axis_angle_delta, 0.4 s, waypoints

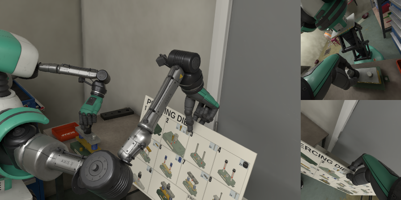R 444 -439 403, -18 -1 -98, 98 2 -18, 0, tips 16 39 124, 25 50 126, 7 51 124, -10 43 56, -22 42 51. L 417 163 130, 0 0 -100, 89 46 0, 15, tips 18 -25 124, 15 -66 126, 6 -45 62, -10 -43 56, -22 -41 51. Base. Camera -213 -1112 907, 55 73 -42, 81 -58 4

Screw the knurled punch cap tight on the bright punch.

right position: -0.1 0.0 0.2; thumb: 0.9 3.6 -2.0; index: -0.8 -2.1 -1.1; middle: -0.3 -1.4 -0.9; ring: 0.0 -0.1 0.0; little: 0.1 -0.1 0.1
left position: -0.1 0.0 0.1; rotation: 0.00 -0.02 -1.00 7.8; gripper: 1.9; thumb: -0.1 0.2 0.0; index: 0.1 -0.2 0.0; middle: 0.0 0.0 0.0; ring: 0.0 0.0 0.0; little: 0.1 0.1 0.1
base: 0.0 0.0 0.0
